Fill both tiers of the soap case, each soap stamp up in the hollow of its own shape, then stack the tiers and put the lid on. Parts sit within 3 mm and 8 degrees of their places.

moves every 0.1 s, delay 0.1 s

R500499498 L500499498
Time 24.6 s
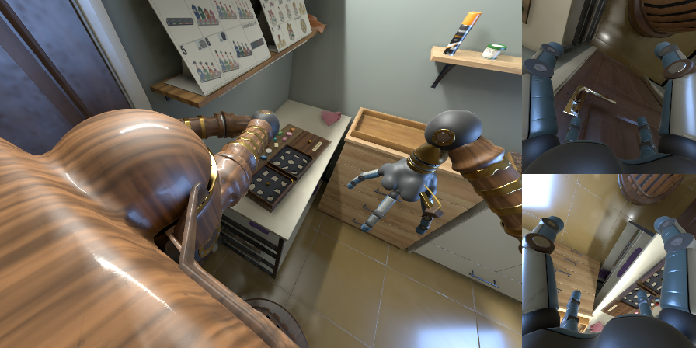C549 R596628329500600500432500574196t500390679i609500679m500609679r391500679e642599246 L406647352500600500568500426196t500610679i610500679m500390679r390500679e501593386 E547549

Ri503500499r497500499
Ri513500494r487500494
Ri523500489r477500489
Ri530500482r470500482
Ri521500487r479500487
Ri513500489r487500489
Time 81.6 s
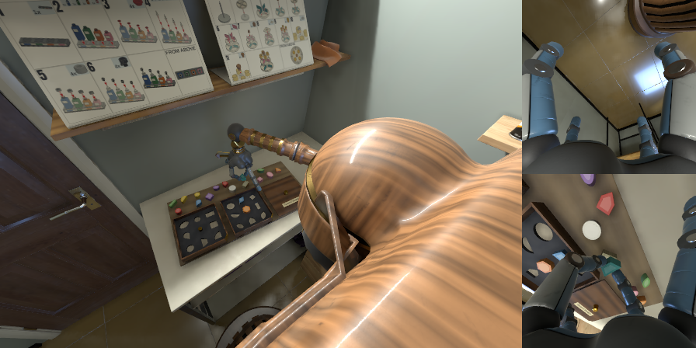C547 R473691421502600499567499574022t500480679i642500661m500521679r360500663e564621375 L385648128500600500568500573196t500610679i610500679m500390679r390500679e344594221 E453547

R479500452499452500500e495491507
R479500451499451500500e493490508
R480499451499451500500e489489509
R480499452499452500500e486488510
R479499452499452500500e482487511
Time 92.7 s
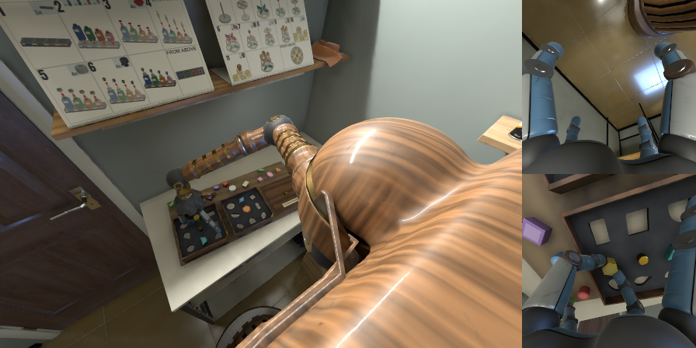C547 R422702368500600500446500416026t500478679i644500660m500523679r362500664e517595390 L385648128500600500568500573196t500610679i610500679m500390679r390500679e345594221 E453547

R502491500
R501491500
R501493500
R501495500
R501497500
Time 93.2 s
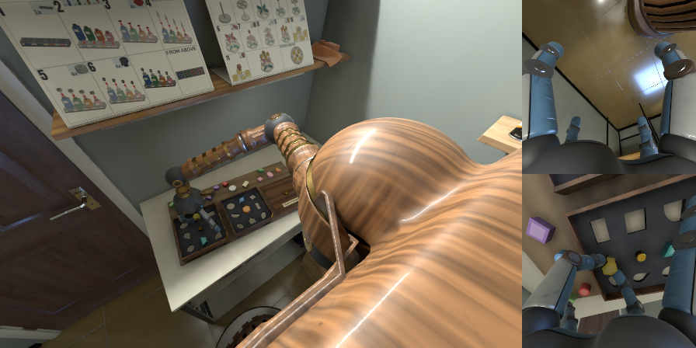C547 R422699368500600500446500416026t500477679i644500660m500523679r362500664e518593390 L385648128500600500568500573196t500610679i610500679m500390679r390500679e345594221 E453547

hold
hold
R501503500500498500500
R501507499500497500500
R501507499500498500500
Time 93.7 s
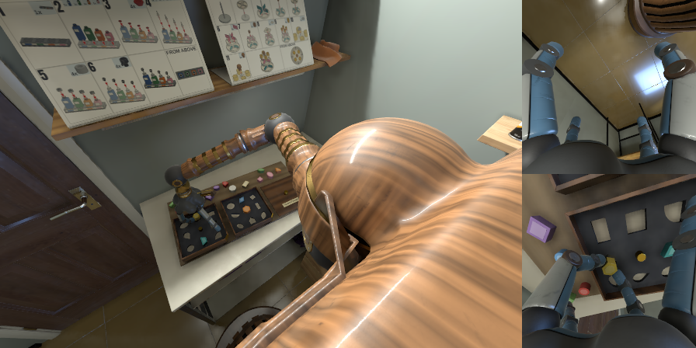C547 R422700368500600500447500415026t500477679i644500660m500523679r362500664e517593390 L385648128500600500568500573196t500610679i610500679m500390679r390500679e345594221 E453547

R501505499
R502504499
R502503498
hold
R501501499
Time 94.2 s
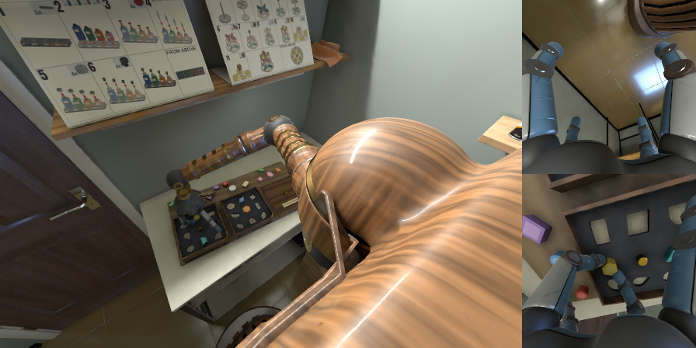C547 R422703367500600500448500414026t500477679i644500660m500523679r362500664e517595390 L385648128500600500568500573196t500610679i610500679m500390679r390500679e345594221 E453547

R501502499
hold
R501501500
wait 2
R501501500500499500500m500499500r497500498
Rt500501500m500499500r499500500
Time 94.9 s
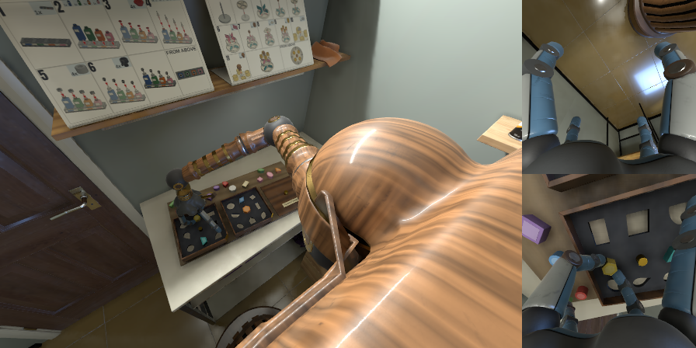C547 R422703367500600500448500414026t500477679i644500660m500522679r362500664e517595390 L385648128500600500568500573196t500610679i610500679m500390679r390500679e345594221 E453547

R501501500500499500500t500499500m500501500
R502498500t500498500m500502500r501500501
R502488500t500497500m500503500e499492502
R500477504500504501500t500497500m500504500e501486504
R497477524500520500500t500493500i501500499m500508500r496500497e504490503
